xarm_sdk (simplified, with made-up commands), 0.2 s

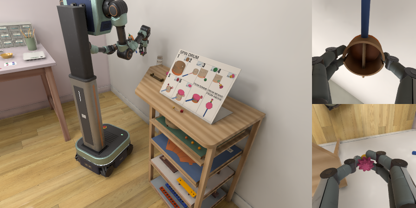R 477 -164 1021, 16 24 -96, 44 85 29, 7, tips 0 -13 145, 12 11 146, -12 12 146. L 580 49 1100, 65 -66 39, 76 60 -24, 65, tips 0 42 146, 12 -40 147, -12 -41 146. Base. Camera -1017 -1134 1544, 75 41 -52, 49 -87 3
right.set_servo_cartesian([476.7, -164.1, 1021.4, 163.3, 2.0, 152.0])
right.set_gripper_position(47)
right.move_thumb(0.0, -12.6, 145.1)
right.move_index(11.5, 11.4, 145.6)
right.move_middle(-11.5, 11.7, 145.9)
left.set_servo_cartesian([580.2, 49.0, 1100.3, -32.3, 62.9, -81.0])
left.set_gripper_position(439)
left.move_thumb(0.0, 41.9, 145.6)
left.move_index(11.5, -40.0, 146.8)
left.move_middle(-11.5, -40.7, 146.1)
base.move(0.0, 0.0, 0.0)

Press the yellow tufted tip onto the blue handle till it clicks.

right.set_servo_cartesian([477.5, -164.0, 1020.9, 163.4, 2.0, 152.0])
right.set_gripper_position(0)
right.move_thumb(0.0, -5.0, 142.1)
right.move_index(11.5, 5.6, 143.2)
right.move_middle(-11.5, 4.9, 142.9)
left.set_servo_cartesian([580.8, 49.1, 1099.9, -32.4, 62.9, -81.1])
left.set_gripper_position(338)
left.move_thumb(0.0, 21.8, 142.6)
left.move_index(11.5, -26.0, 145.6)
left.move_middle(-11.5, -24.9, 143.6)
base.move(-2.8, -2.6, -0.5)
